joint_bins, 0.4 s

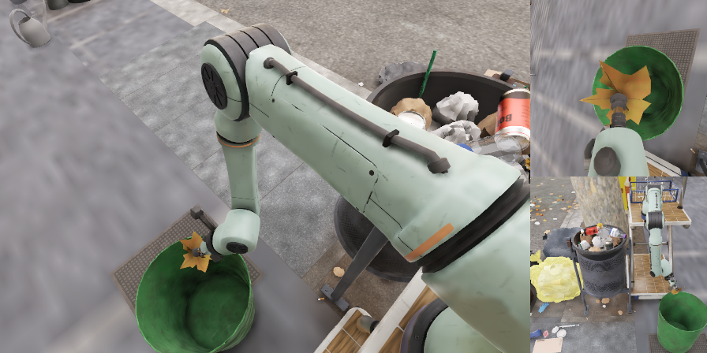R joints 8 87 7 95 134 42 18, 759 82 643, 50 50 -70, 41 -85 -32, 0. Camera 420 77 1368, 44 -34 -83, -69 -72 -7

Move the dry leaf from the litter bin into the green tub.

105 164 132 77 133 115 127 0
